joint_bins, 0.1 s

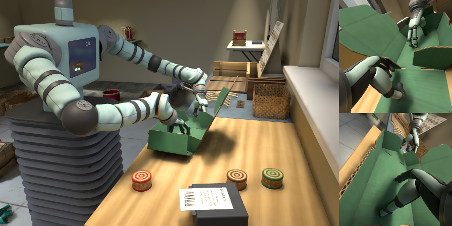R joints 58 39 -66 98 70 -55 24, 471 -15 812, 2 2 -100, 49 87 3, 81, tips 12 -9 104, 17 84 106, 3 88 104. L joints 43 51 -42 85 110 -59 -10, 520 178 829, -14 -26 -96, -64 76 -11, 22, tips 14 -15 90, 14 -63 91, 5 -37 62. Torso joints 247. Base. Camera 702 -930 1279, -25 90 -35, 96 26 -2

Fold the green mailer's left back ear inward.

128 128 128 128 128 128 128 246 128 128 128 128 128 128 128 128 128 129 126 129 129 126 126 116 70 128 128 128 128 128 128 128 128 128 128 128 128 128
